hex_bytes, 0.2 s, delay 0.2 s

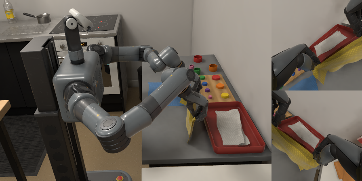R 211 683 912, -1 100 0, 100 1 -3, 0, tips 17 41 122, 24 51 125, 6 48 125, -13 48 121. L 218 682 1091, -2 100 1, -100 -2 2, 0, tips 11 -55 118, 24 -49 124, 6 -68 124, -13 -55 121. Base. Camera 829, -3 51 86, 100 7 0

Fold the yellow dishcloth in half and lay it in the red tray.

7F383B815800800800FF080080080080080080080080080080080080080C7C481A800800800FFF800800800800800800800800800800800800800800800
